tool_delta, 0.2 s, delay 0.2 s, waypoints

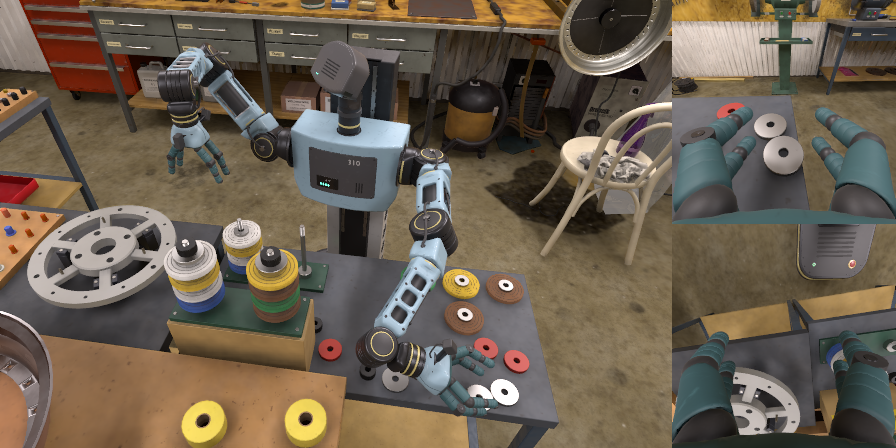R -342 625 898, 0 100 0, 96 0 -29, 112, tips 19 -66 131, 19 66 131, -19 66 131, -19 -66 131. L 285 777 405, 93 30 -19, -20 0 -98, 64, tips 19 40 131, 19 -40 131, -19 -40 131, -19 41 131. Base. Camera 1610, 0 67 74, 100 -1 0

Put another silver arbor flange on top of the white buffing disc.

R500500500 L475501509500500500490t500496500i500505500m500506500r500495500 B499499500
